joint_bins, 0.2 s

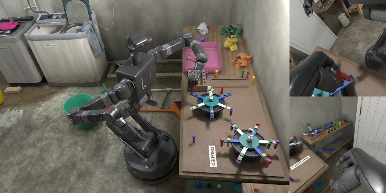R joints 107 127 -82 136 88 -57 66, 301 -437 270, 44 48 -76, 75 -66 1, 23, tips 14 20 124, 15 74 125, 7 43 74, -10 41 66, -21 40 60. L joints 102 63 -94 116 124 -67 -52, 353 174 191, 0 0 -100, 16 99 0, 6, tips 15 -32 124, 16 -61 125, 7 -45 63, -10 -43 56, -22 -42 51. Torso joints 288. Base. Camera 862 -1132 1352, -44 61 -66, 86 50 -12

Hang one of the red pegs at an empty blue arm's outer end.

128 128 128 128 128 128 128 63 128 128 128 128 128 128 128 128 128 128 128 128 128 128 128 120 128 125 129 122 134 125 0 128 128 128 128 128 128 128 128 128 128 128 128 128 128 128 128 128 128 128
